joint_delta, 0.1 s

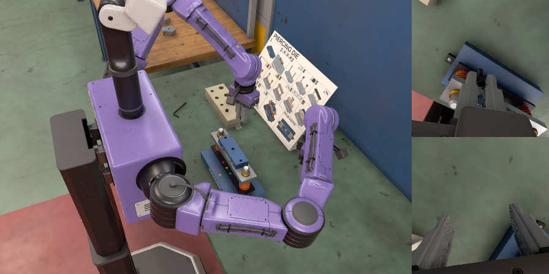R joints 84 36 97 90 -57 -115 -34, 541 -139 153, 0 0 -100, -81 -59 0, 72. L joints 140 27 42 115 -34 -70 102, 433 120 193, 0 1 -100, 41 -91 -1, 12. Torso joints 812. Base. Camera -37 -735 1077, 26 65 -71, 93 -37 -1

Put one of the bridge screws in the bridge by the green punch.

R500500500501499501500500 L579353523495643557809488 B500500500
